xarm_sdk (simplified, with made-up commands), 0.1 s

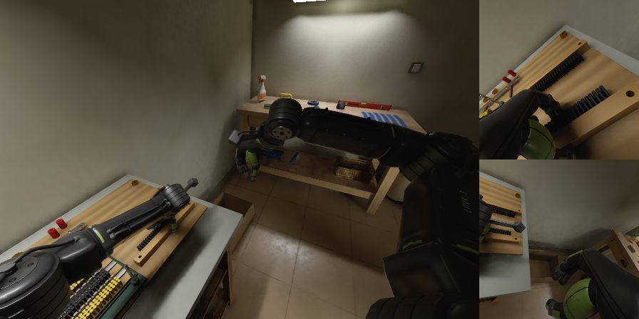R 467 -286 262, -1 0 -100, 100 0 -1, 30, tips 15 24 124, 24 69 125, 6 69 125, -10 40 66, -21 39 59. L 604 -29 30, 0 0 -100, -81 -58 0, 53, tips 15 -13 124, 24 -81 125, 6 -81 125, -10 -40 66, -21 -39 60. Base. Camera 101 -47 589, 73 -42 -54, -50 -87 0
right.set_servo_cartesian([467.1, -285.5, 261.6, -179.6, 0.0, 90.0])
right.set_gripper_position(265)
right.move_thumb(15.0, 24.1, 124.2)
right.move_index(23.8, 68.9, 125.0)
right.move_middle(6.4, 69.2, 125.4)
right.move_ring(-9.6, 40.2, 66.3)
right.move_little(-21.3, 38.8, 59.2)
left.set_servo_cartesian([603.8, -28.6, 29.9, -180.0, -0.2, -54.6])
left.set_gripper_position(472)
left.move_thumb(15.1, -12.9, 124.3)
left.move_index(23.7, -81.4, 125.2)
left.move_middle(6.1, -81.0, 125.3)
left.move_ring(-10.1, -40.1, 65.7)
left.move_little(-21.2, -39.4, 59.7)
base.move(0.0, 0.0, 0.0)

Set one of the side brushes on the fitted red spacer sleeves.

right.set_servo_cartesian([467.1, -285.5, 261.7, -179.7, 0.1, 90.0])
right.set_gripper_position(266)
right.move_thumb(15.5, 24.6, 124.1)
right.move_index(23.7, 69.0, 125.0)
right.move_middle(6.4, 69.3, 125.3)
right.move_ring(-9.7, 40.2, 66.5)
right.move_little(-21.1, 38.7, 59.2)
left.set_servo_cartesian([603.9, -27.8, 30.6, -180.0, -0.2, -54.6])
left.set_gripper_position(405)
left.move_thumb(15.1, -16.6, 124.3)
left.move_index(23.7, -76.5, 125.2)
left.move_middle(6.1, -76.1, 125.3)
left.move_ring(-10.2, -40.2, 65.4)
left.move_little(-21.7, -39.3, 59.0)
